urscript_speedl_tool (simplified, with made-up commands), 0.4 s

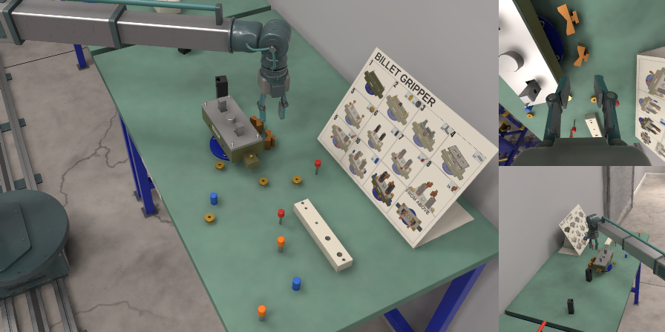R 63 900 1038, 0 100 0, 98 0 21, 38. Base. Camera 1027, 0 73 69, 100 0 0

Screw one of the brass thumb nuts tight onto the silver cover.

speedl(in_tool([0.000, 0.000, 0.000, 0.00, 0.00, 0.00]), a=5)
rq_move(155)
set_base([-0.007, -0.259, -0.004])
